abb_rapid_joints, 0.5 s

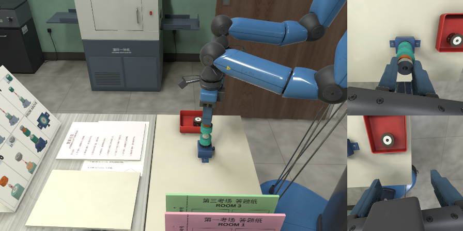R joints -22 12 87 0 -98 -2, 482 -57 171, 0 0 -100, 41 -91 0, 94. L joints -9 6 93 0 -99 -165, 467 153 159, 0 0 -100, 9 -100 0, 29. Torso joints 816. Base. Camera 343 928 746, 24 -77 -60, -95 -30 0
T_ROB_R: MoveAbsJ [-21.7,12.0,86.7,-0.1,-98.5,-2.5], vmax, fine, tool0;
T_ROB_R: g_MoveTo 93.8;
T_ROB_L: MoveAbsJ [-9.1,5.6,92.8,0.1,-98.5,-165.5], vmax, fine, tool0;
T_ROB_L: g_MoveTo 28.7;
Set_torso [815.9];
Set_base [0.0,0.0,0.0];

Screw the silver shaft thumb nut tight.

T_ROB_L: MoveAbsJ [-9.1,5.7,92.7,0.1,-98.5,-166.6], vmax, fine, tool0;
T_ROB_L: g_MoveTo 43.7;
Set_base [0.0,0.1,0.0];
